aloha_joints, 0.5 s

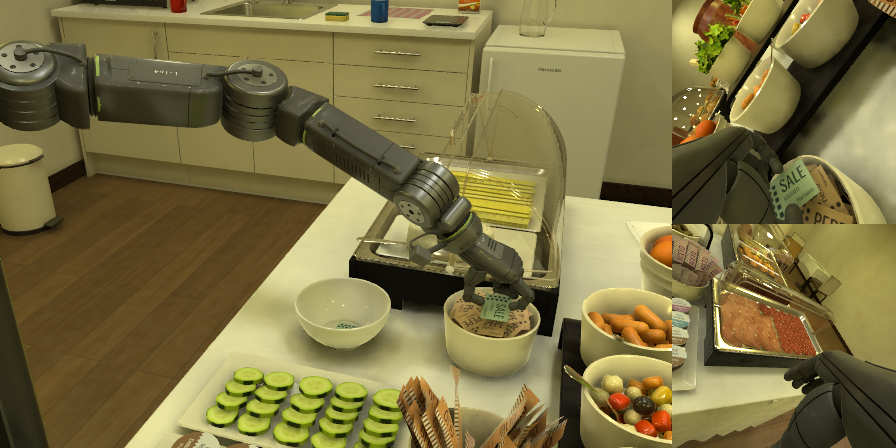R joints 135 4 -111 116 -92 68 -69, 405 72 307, 0 0 -100, 100 0 0, 81, tips 13 -10 103, 18 89 104, 3 90 105, -11 90 102, -24 88 86. L joints 59 80 -79 53 68 -35 29, 442 756 103, -7 18 -98, -74 -67 -7, 21, tips 14 -16 91, 14 -61 92, 5 -38 54, -8 -35 49, -18 -35 44. Torso joints 705. Camera 1048 201 625, -81 40 -44, 44 90 0
[1.024, 1.389, -1.384, 0.917, 1.185, -0.614, 0.514, 0.26, 0.014, -0.016, 0.091, 0.014, -0.061, 0.092, 0.005, -0.038, 0.054, -0.008, -0.035, 0.049, -0.018, -0.035, 0.044, 2.351, 0.072, -1.940, 2.032, -1.609, 1.190, -1.199, 1.00, 0.013, -0.010, 0.103, 0.018, 0.089, 0.104, 0.003, 0.090, 0.105, -0.011, 0.090, 0.102, -0.024, 0.088, 0.086, 0.705]

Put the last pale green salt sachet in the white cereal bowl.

[0.965, 1.740, -1.432, 1.533, 0.965, -0.647, 0.965, 0.07, 0.013, -0.018, 0.090, 0.015, -0.055, 0.090, 0.005, -0.038, 0.054, -0.008, -0.035, 0.049, -0.018, -0.035, 0.044, 2.350, 0.073, -1.940, 2.032, -1.609, 1.190, -1.199, 1.00, 0.013, -0.010, 0.103, 0.018, 0.089, 0.104, 0.003, 0.090, 0.105, -0.011, 0.090, 0.102, -0.024, 0.088, 0.086, 0.705]
